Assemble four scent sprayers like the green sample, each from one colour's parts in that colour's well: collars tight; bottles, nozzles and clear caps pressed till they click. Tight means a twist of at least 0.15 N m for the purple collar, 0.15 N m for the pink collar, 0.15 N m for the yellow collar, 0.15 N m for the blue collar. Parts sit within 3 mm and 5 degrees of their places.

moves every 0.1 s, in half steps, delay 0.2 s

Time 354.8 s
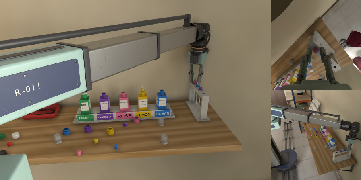C524 R572598500500600500581500441026e557541480

R500500500500500500473
hold
hold
hold
hold
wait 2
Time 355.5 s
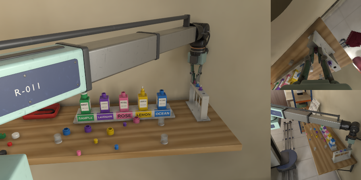C524 R572598500500600500581500441010e557541480

hold
R500470500
R500438500
R500402500
R500384500
R500376500
R494378498
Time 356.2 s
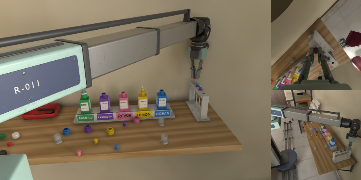C524 R572588499500600500581500441010e557529480

R460406489
R422440476
R387472468
R373488461
R369498459
